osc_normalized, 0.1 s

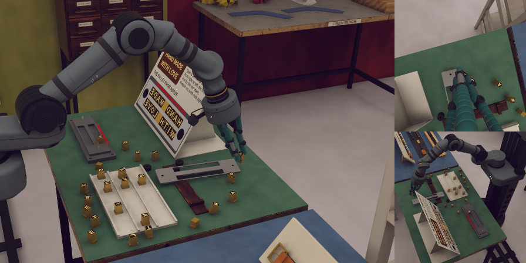R 755 -39 64, 34 -6 -94, 42 -88 21, 21. Base. Camera 80 -1230 853, 37 81 -47, 91 -40 2

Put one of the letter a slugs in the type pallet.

[-0.157, 0.085, 0.011, 0.009, 0.029, -0.057, 0.75, 0.000, 0.000, 0.000]
